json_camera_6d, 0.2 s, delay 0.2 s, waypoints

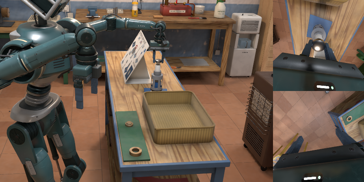R -161 20 1109, -4 91 41, 26 -39 88, 110. L 132 -182 2045, -4 91 41, -100 -2 -6, 40. Base. Camera 899, 4 -91 -41
{"right": {"position": [-0.161, 0.020, 1.109], "rotation": [-0.963, -0.143, 0.226, 0.265, -0.388, 0.883], "gripper": 0.110}, "left": {"position": [0.132, -0.182, 2.045], "rotation": [0.043, 0.410, -0.911, -0.998, -0.020, -0.056], "gripper": 0.040}, "base": [0.000, 0.000, 0.000]}

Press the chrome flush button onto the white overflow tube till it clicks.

{"right": {"position": [-0.161, 0.020, 1.109], "rotation": [-0.963, -0.143, 0.226, 0.265, -0.388, 0.883], "gripper": 0.110}, "left": {"position": [0.131, -0.173, 2.049], "rotation": [0.041, 0.419, -0.907, -0.998, -0.026, -0.058], "gripper": 0.001}, "base": [-0.001, 0.000, 0.000]}
